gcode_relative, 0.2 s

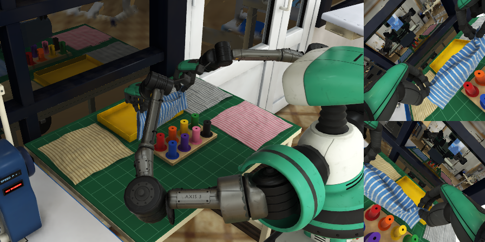R 634 -38 1028, 20 3 -98, 96 21 20, 0, tips 16 42 123, 25 56 125, 7 57 125, -10 43 56, -22 42 51. L 620 158 1027, 20 -2 -98, -96 21 -20, 0, tips 17 -45 122, 24 -57 124, 5 -56 124, -10 -43 56, -22 -42 51. Base. Camera -272 853 1764, 58 -58 -57, -68 -73 4

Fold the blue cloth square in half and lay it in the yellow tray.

T1 G91 G1 X12.6 Y-18.6 Z1.0 A0.3 B-0.9 C-0.1 S0.0
T2 G91 G1 X13.6 Y-18.2 Z0.3 A0.2 B-1.4 C-0.1 S0.0
